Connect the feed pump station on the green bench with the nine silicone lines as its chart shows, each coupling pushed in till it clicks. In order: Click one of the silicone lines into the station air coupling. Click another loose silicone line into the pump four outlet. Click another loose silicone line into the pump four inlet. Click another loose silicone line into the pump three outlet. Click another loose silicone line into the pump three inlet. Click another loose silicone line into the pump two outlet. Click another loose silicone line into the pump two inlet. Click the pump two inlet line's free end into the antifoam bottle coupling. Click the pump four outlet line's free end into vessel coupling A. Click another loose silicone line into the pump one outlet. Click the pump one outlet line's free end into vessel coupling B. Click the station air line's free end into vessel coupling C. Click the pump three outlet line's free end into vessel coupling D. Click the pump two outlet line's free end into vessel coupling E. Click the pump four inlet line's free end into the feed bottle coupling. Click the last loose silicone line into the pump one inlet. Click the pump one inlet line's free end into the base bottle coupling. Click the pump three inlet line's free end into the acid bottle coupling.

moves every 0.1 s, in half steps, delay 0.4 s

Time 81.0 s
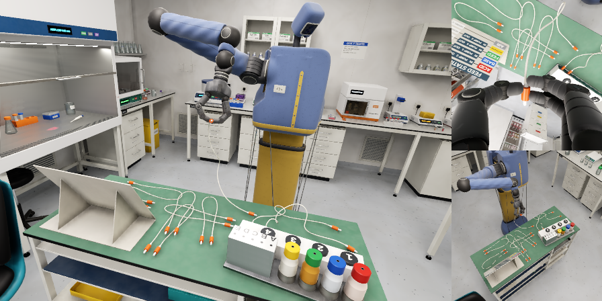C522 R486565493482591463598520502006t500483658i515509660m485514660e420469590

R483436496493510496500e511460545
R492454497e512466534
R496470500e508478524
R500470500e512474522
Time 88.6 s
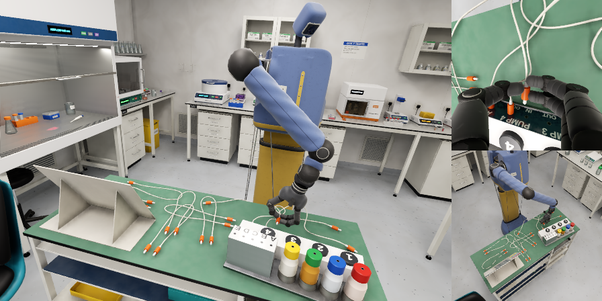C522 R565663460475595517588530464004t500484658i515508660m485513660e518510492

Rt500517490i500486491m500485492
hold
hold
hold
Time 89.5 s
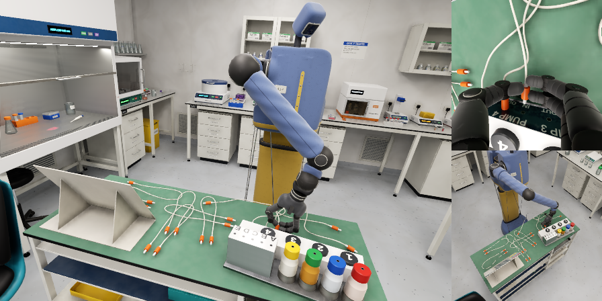C522 R563666455476596516589529464004t500484659i515508661m485513661e519513492

R499498502491496506500e496512500
R496500500483494511500e493520500
R494500491486496507500
R494500484
R495496482
R499498487
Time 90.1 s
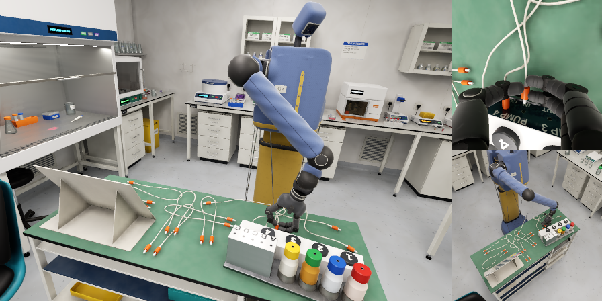C522 R563666455473596511589530464004t500484659i515508661m485513661e518514492

R498498489
R498498492
R497498493
R497498493
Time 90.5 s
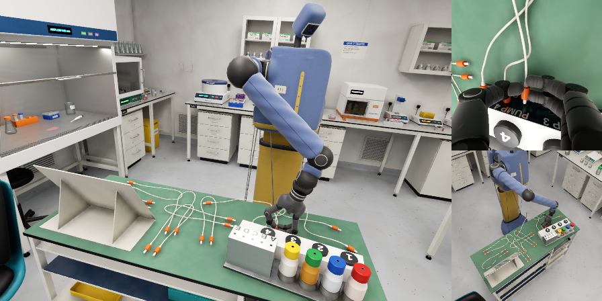C522 R561667452471595507588530464004t500484659i515508661m485513661e517515492

R499498494
hold
hold
hold
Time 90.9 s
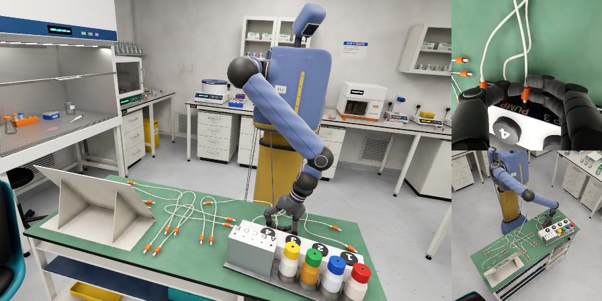C522 R560667449471595507588530464004t500484659i515508661m485513661e517515492

R498496496503494499500
R495496492503488499500
R495496490503492499500
R495496485
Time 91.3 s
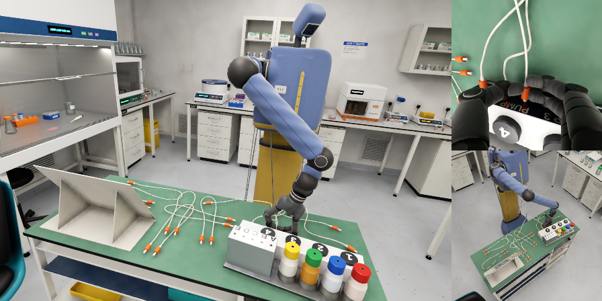C522 R560667449471595507588530464004t500484659i515508661m485513661e518515492

R495496482
R494498484
hold
hold
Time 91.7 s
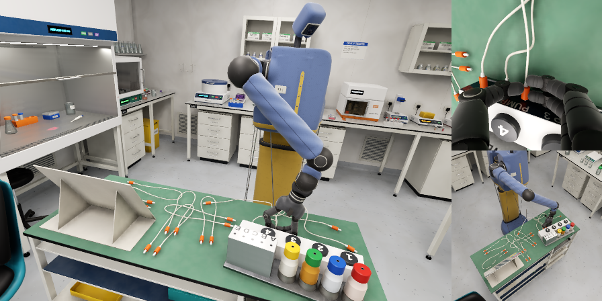C522 R559667448471595507590530469004t500484659i515508661m485513661e518515492

R498496492
R499496494
R499498497
hold
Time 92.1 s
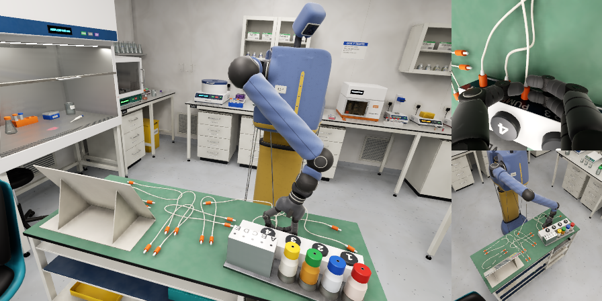C522 R559667447471595508590530469004t500484659i515508661m485513661e518516492

hold
R500496500
R502496504
hold
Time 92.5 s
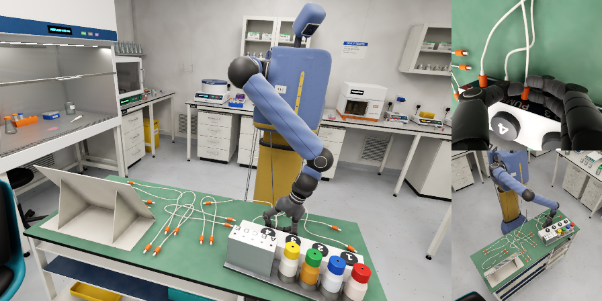C522 R559667447471595508590530469004t500484659i515508661m485513661e518515492

R501498506
hold
hold
R502498504
Rt500512493i500492494m500490494
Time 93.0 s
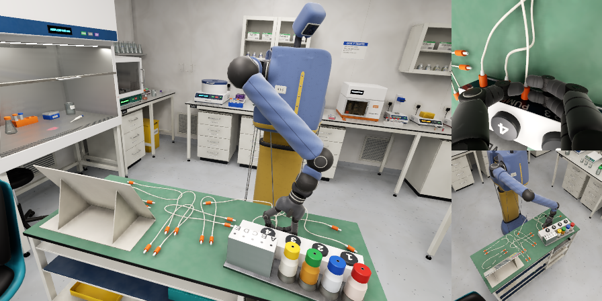C522 R559667447471595507590530469004t500484660i515508661m485513661e518515492

R502498501t500501496i500505497m500501497
R503496502t500493499i500511498m500509499
R505488503t500491501i500513499m500510500
R508480505t500491501i500513501m500509501
R515470507t500496500i500507501m500504500
R519460508t500500499m500501500e512472500
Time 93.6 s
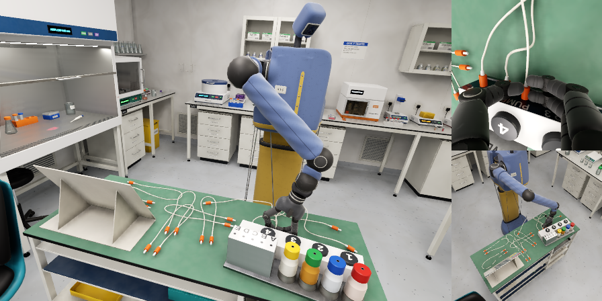C522 R559667447471595507590530469004t500484659i515508661m485513661e517515492

R523450508t500501500m500499500e512468500
R524448511e509470501
R521450509
R516460508
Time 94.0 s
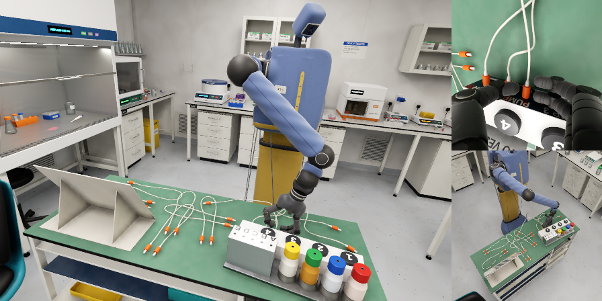C522 R560663448471595507590530469026t500475659i515523660m485523660e517513492

R511476505
R506490502
hold
R502498501
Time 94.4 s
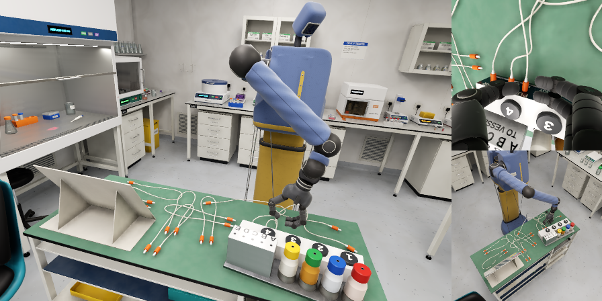C522 R565653450471595507590530469024t500476659i515523660m485523660e519505493

R501498503500498500500
R495498508503490499500
R487498516505482496500
R476500530508468491500
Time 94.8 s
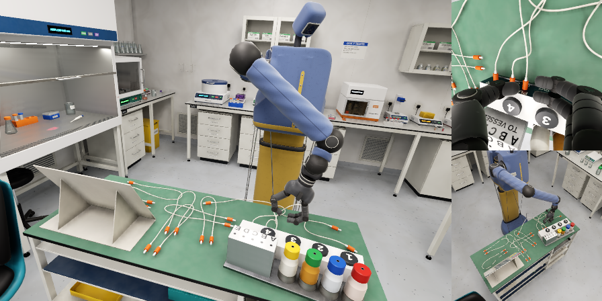C522 R566650450471595507590530469024t500476659i515523660m485522660e519503493

R464500541513454487500
R455500547514444485500e436472521
R452498548514440485500
R451500547513440484500e415492528
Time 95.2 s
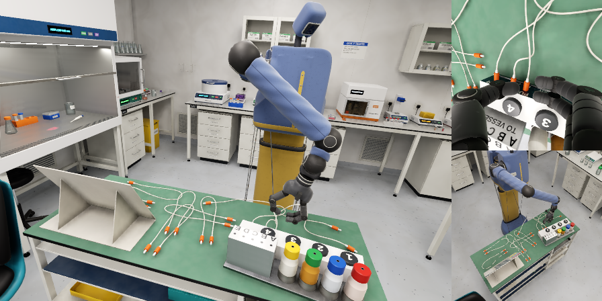C522 R565650451471595507592530474024t500476659i515523660m485522660e517502494

R448500543511440483500e397510534
R442502541508438484500e400508537
R443500537507438485500e396518542
R442502534507440485500e399522546
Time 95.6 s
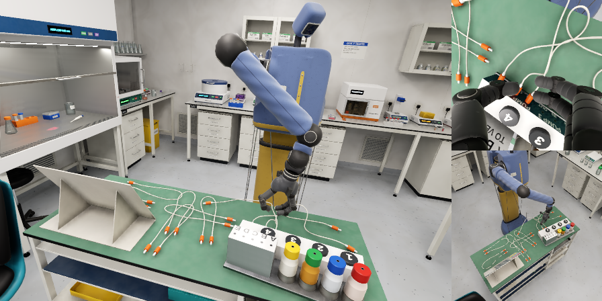C522 R556651459477597507597522511024t500476659i515523660m485522660e504496498

R440506530504440486500e394530553
R438512519501438487500e404534552
R437520509499438487500e404552557
R443524496498440489500i500499500e404572559
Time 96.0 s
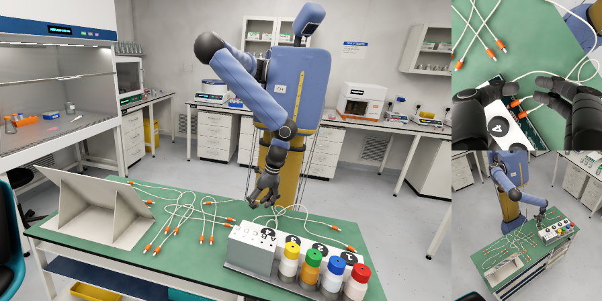C522 R544651469486599505583509555024t500476659i515523660m485522660e482497506

R448526492497446491500e428560549
R462522492497460493500
R478512493495474497500
R494506498
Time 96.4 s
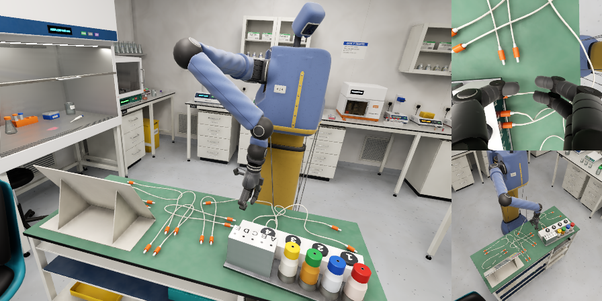C522 R529654474495600503545500589024t500476659i515523660m485522660e460504518

R500498500500496500500
hold
hold
R490522508491500503500e481528514
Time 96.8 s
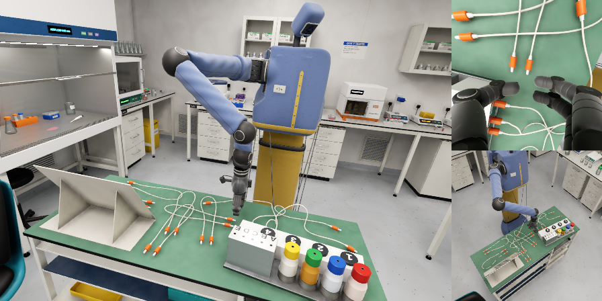C522 R520660472500600500515500599024t500476659i515522660m485522660e450512525

R480544516482500505500e459564533
R474554521479500503500e452568541
R474552519481500504500e464552534
R485542512486500503500e481534519
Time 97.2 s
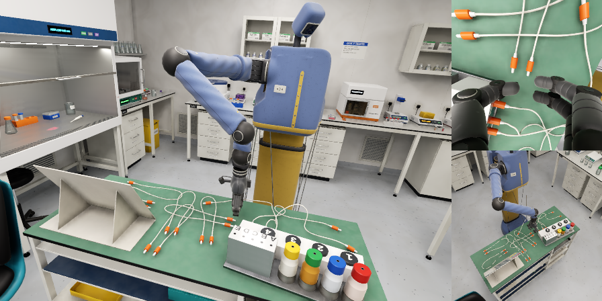C522 R520660472500600501513500599024t500476659i515522660m485522660e450512526

R498530506
R503518502
R502510504
R504504512
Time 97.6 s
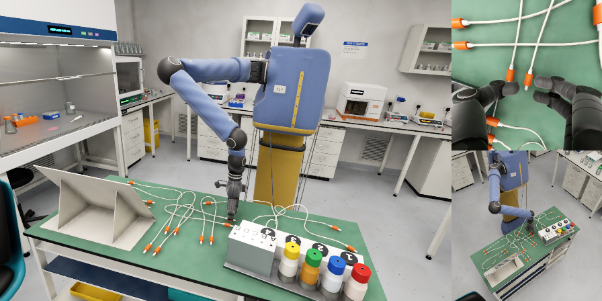C522 R515669474497599489513511599024t500476659i515522660m485522660e442523532

R505498518
R506498520502500501500
R509498520504500500500
R509498520508500498500
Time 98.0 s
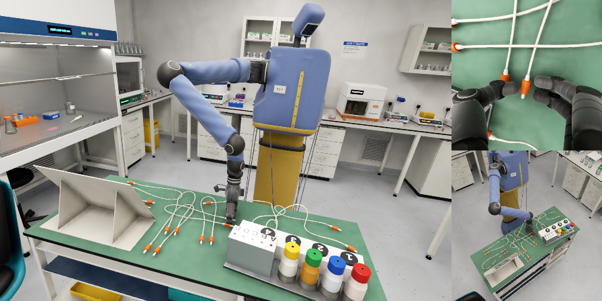C522 R514676476496599485512515598024t500476659i515522660m485522660e442526533

R509500520512500496500
R507502514514500497500
R505502510514500497500
R501500503511500498500
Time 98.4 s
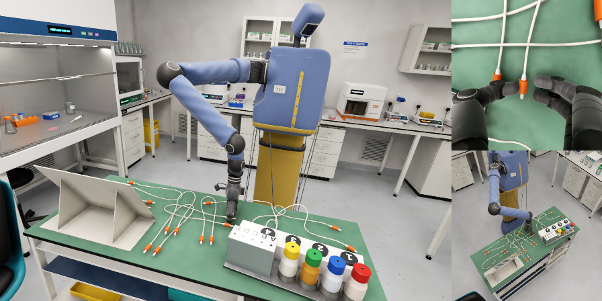C522 R514676479496599486512515598024t500476659i515522660m485522660e441527533

R497500501508500498500
R492502502m500501500
R488502504
hold
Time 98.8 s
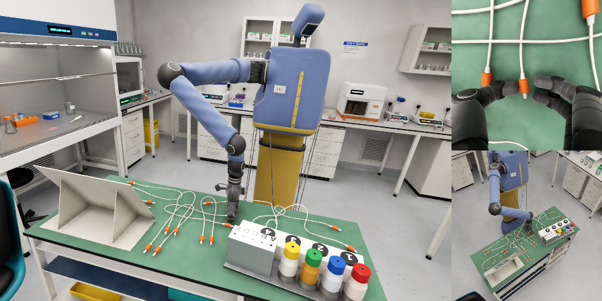C522 R516677483499600496513504599024t500476659i515522660m485522660e442527532

Ri500501501
hold
Rm500501501
R501500503i500502501
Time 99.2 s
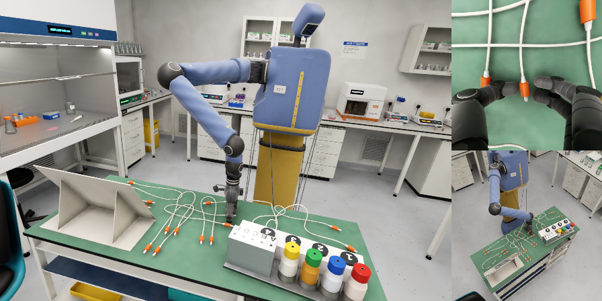C522 R514677483500600499513501599023t500476658i515522659m485522660e442527533

R495500504
R490498505
R492500505
hold
Ri500501501
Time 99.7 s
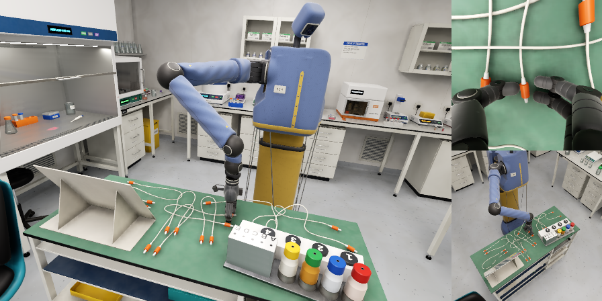C522 R513677483500600499513501599023t500476658i515522660m485522660e442527533

hold
hold
R504500498500464500500t500505500i500496500m500495500e498514503
R505500496500434500500e498516503
R504500498498450499500i500495500m500495500
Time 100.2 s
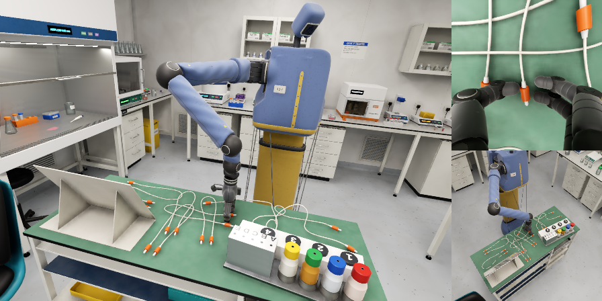C522 R512677483500600500513501599024t500476658i515523660m485523660e440527534

Rt500503500i500495500m500495500
R504500500499496502500m500495500
Rt500503500i500496500m500495500
Rt500498500i500496500m500501500
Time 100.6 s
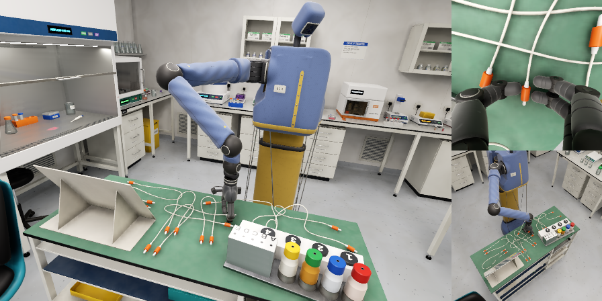C522 R512677483500600500484500599016t500480658i515520660m485519660e440528534

Ri500496500
Ri500495500
R502498501
R503492502i500496501
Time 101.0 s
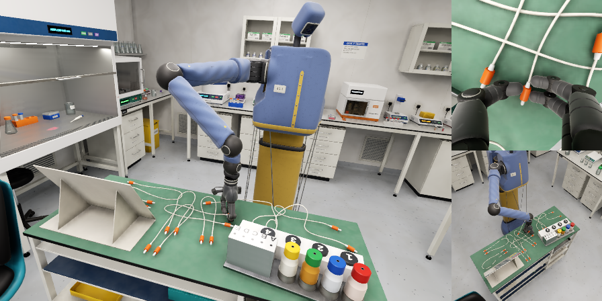C522 R512677483500600499480500598011t500482658i515516660m485515660e441528534

R503482502t500501500i500501500
R503472502t500507497i500497497m500495498
R503464502t500511495i500494496m500492497
R502460501t500511495i500493496m500492496
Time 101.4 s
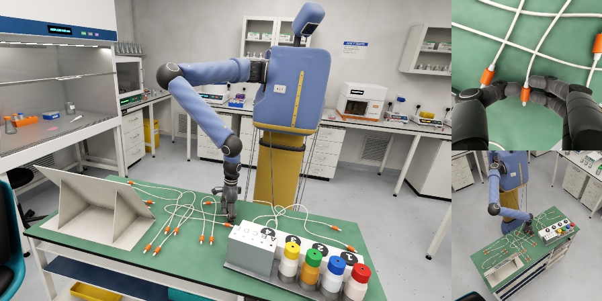C522 R512677482500600499480500598011t500480658i515511660m485516660e441528534

R502462501t500500503i500500502m500499502
R502478501t500500504i500500503m500499503
Rt500500504i500501503m500499503
Rt500503501m500496501
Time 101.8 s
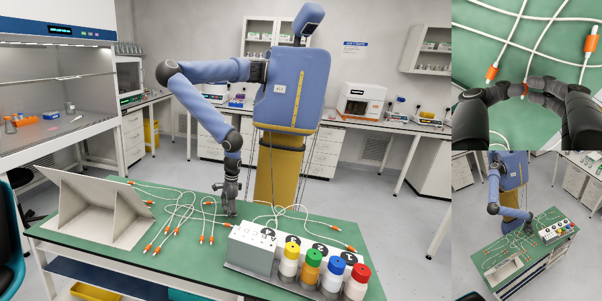C522 R512671483500600499481501598000t500488655i515507657m485511658e440525535

Rt500503499i500498499m500497499
R503496502t500508495i500492496m500493496
R502494504501500498500t500513491i500488493m500489493
Rt500513492
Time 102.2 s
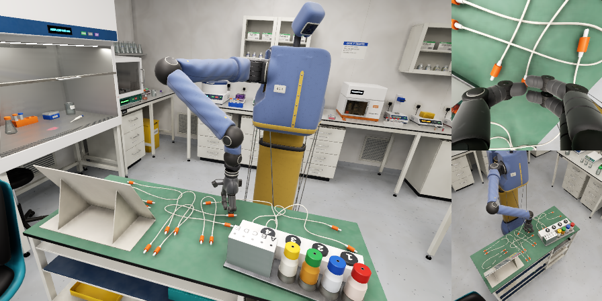C522 R512668483500600499481501598000t500489658i515507660m485509660e439522536

R502496501t500508495i500494496m500494497
Rt500502499i500498499m500499500
Rt500499501i500501501m500501501
Rt500497502i500503502m500503502
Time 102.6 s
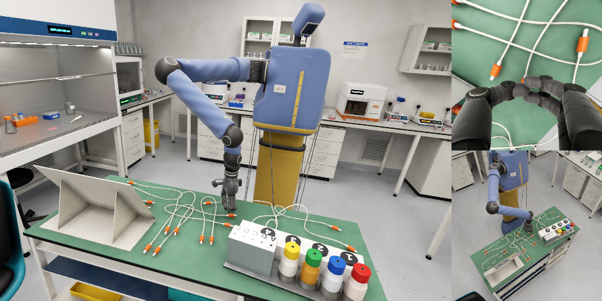C522 R512667483500600500481500598000t500493656i515504658m485505658e439522536

Ri500502501
hold
R504498500t500499500
Rt500500499m500499500
Rt500506496i500495497m500495497
Rt500512492i500490494m500490494
Rt500514492i500488493m500489493
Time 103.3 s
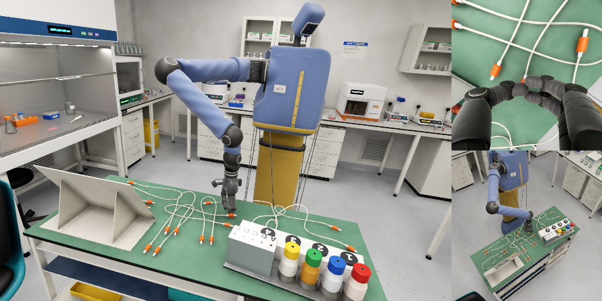C522 R512667483500600500481500598000t500492658i515506660m485507660e438522536

Rt500507495i500494496m500494496
Rt500494501i500507500m500506500
Rt500482503i500513501m500513501
Rt500481503i500514501m500514501
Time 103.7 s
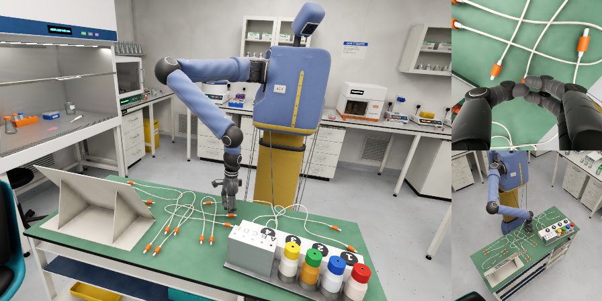C522 R512667483500600500481500598000t500494656i515504658m485505658e439522536

Ri500515502m500515502
hold
Rm500505501
hold
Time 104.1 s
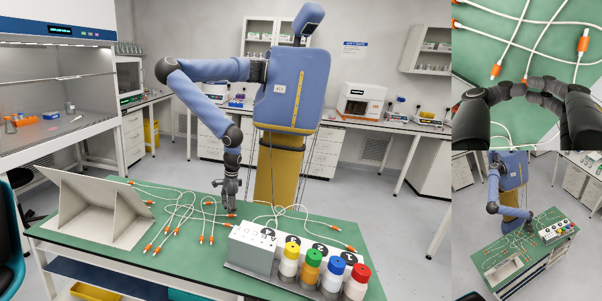C522 R512667483501600500481500598004t500485657i515511658m485511658e439522536

Rt500501500i500499500
Ri500499500
hold
hold
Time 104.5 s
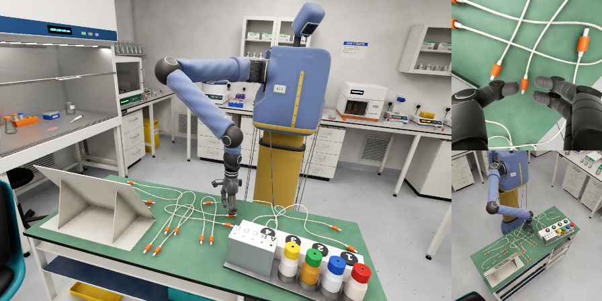C522 R512667483501600500481500598025t500475658i515523660m485523660e439522536

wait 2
R502486501
R503472502
R511468502
R522474502
R531478503
R534480503
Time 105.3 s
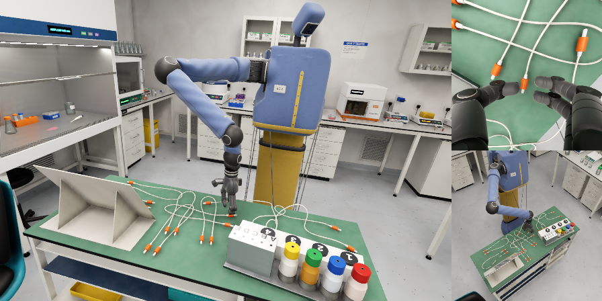C522 R512666483501600500481500598024t500476658i515522660m485523660e438522536

R522486502
R511492502
hold
hold
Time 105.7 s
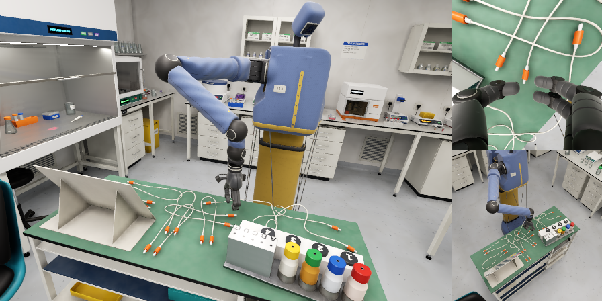C522 R517660483501600500481500598024t500476658i515522660m485523660e439519535

R491520499
R481544497501498503500
R476554496e499530497
R479552496e499526502
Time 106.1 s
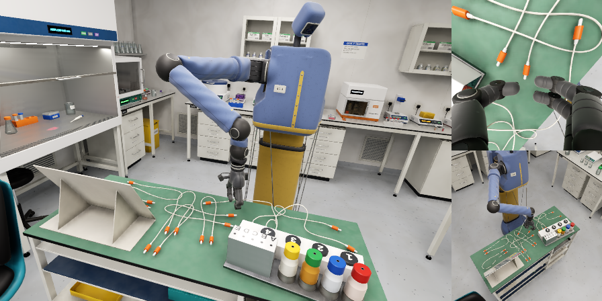C522 R519659483501600500481500598024t500476658i515522660m485523660e440519534

R487542499500498500500
R496532502
R502522504
R503512502
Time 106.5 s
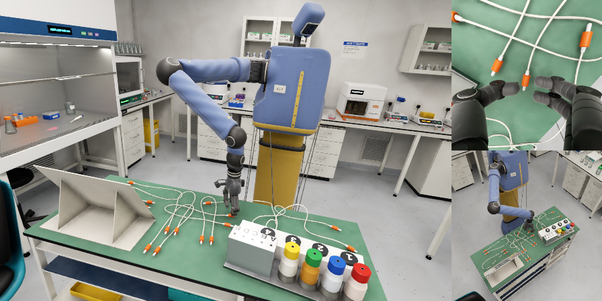C522 R514669482499600500480499598024t500476658i515522660m485523660e441523534

R503508499
R503504499
hold
R502498501
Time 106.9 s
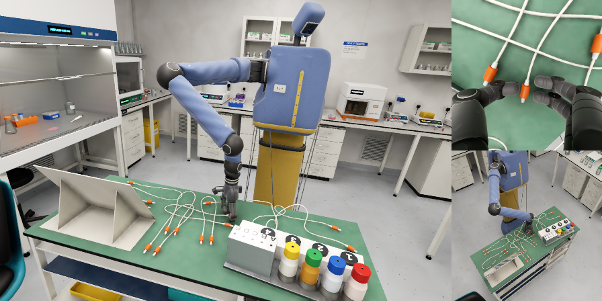C522 R513675482500600501479499598024t500476658i515522660m485523660e441527533

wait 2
Rt500503500i500496500m500496500
R502500501t500504500i500495500
Rm500495500
Rt500503500i500496500m500495500
Rt500503501i500496501
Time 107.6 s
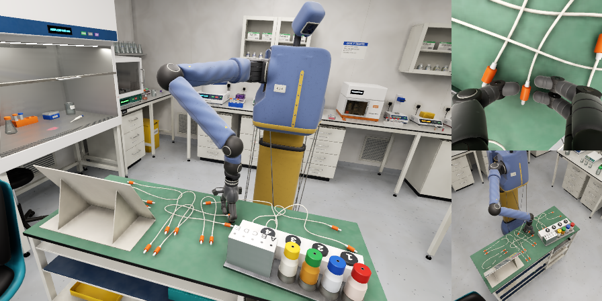C522 R513677482500600501479499598024t500476658i515522660m485523660e441529533

Ri500496501m500496501
Rt500503500i500496500m500496500
Rt500498500i500495500m500501500
Rt500503499i500497499m500497499
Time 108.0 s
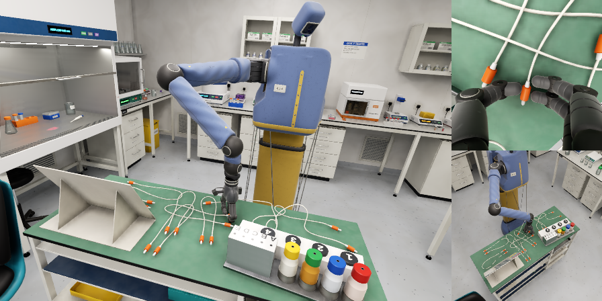C522 R513677482500600501479499598015t500480658i515517660m485518660e441529533

Rt500509495i500493496m500493496
R502492501t500515492i500489494m500488494
R502484501t500516491i500488493m500487493
R503472502
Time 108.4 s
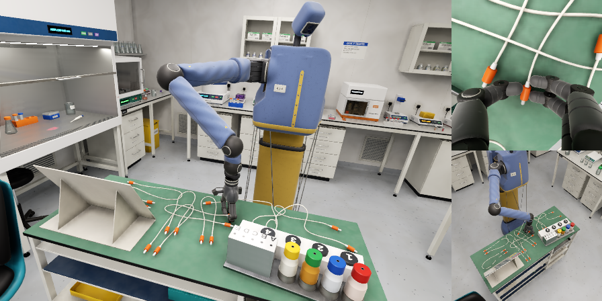C522 R513677482500600501479499598010t500482659i515514660m485515660e441529533

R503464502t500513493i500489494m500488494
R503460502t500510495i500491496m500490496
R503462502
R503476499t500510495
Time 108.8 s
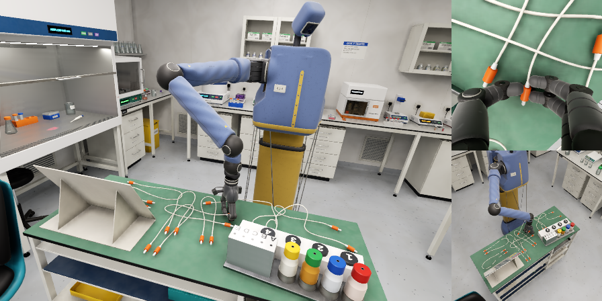C522 R512676482500600501479499598007t500484657i515512659m485514660e441528533

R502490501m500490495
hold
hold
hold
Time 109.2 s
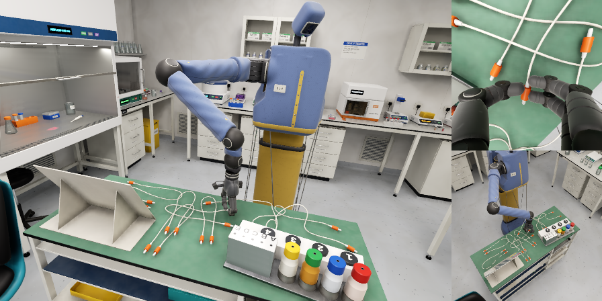C522 R513669482500600500479500598005t500485658i515511659m485514660e440523535

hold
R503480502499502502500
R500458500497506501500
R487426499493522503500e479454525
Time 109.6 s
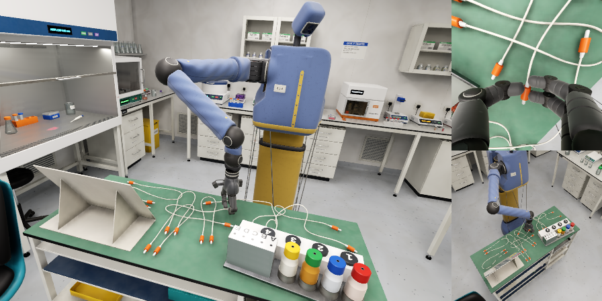C522 R512667482500600501479499598005t500485658i515511659m485513660e440523535

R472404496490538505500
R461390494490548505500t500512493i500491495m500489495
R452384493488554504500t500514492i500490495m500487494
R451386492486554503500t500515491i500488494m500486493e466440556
